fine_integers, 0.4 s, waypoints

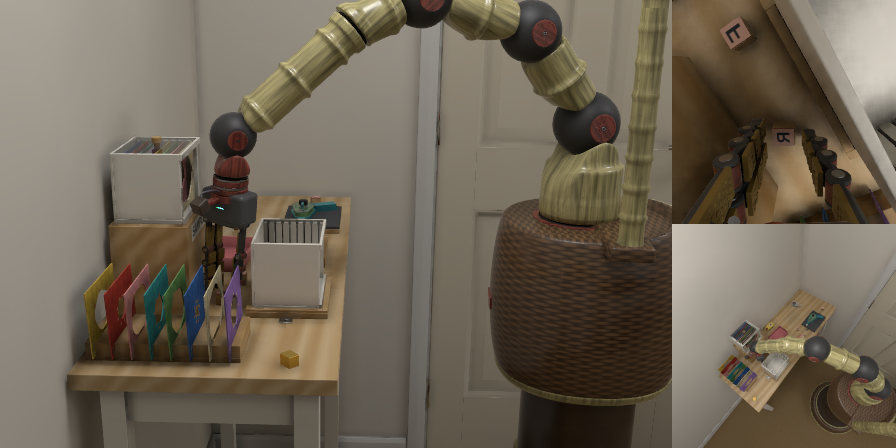R 709 254 45, 9 -2 -100, -91 41 -9, 36. Camera 351 1686 594, 10 -95 -29, -99 -11 1
70939,25410,4486,-16619,25841,-988,3631

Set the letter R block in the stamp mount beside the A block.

70998,25394,3288,-16583,25808,-1050,1732
